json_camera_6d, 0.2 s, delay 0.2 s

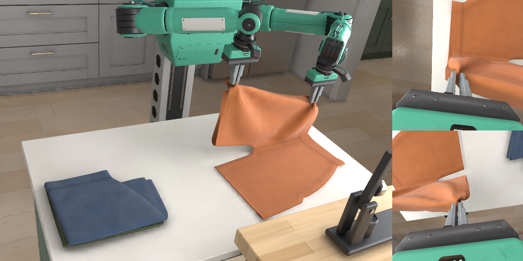R 125 -165 1396, -16 79 59, -89 15 -44, 4. L 441 -119 1620, -16 80 58, -89 14 -44, 10. Base. Camera 885, 12 -84 -53
{"right": {"position": [0.125, -0.165, 1.396], "rotation": [0.433, 0.599, -0.674, -0.886, 0.146, -0.440], "gripper": 0.004}, "left": {"position": [0.441, -0.119, 1.620], "rotation": [0.431, 0.588, -0.684, -0.888, 0.143, -0.437], "gripper": 0.010}, "base": [0.000, 0.000, 0.000]}

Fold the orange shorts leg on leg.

{"right": {"position": [0.124, -0.166, 1.398], "rotation": [0.433, 0.598, -0.674, -0.886, 0.146, -0.440], "gripper": 0.005}, "left": {"position": [0.440, -0.120, 1.622], "rotation": [0.431, 0.588, -0.685, -0.888, 0.143, -0.437], "gripper": 0.005}, "base": [0.001, 0.000, 0.002]}
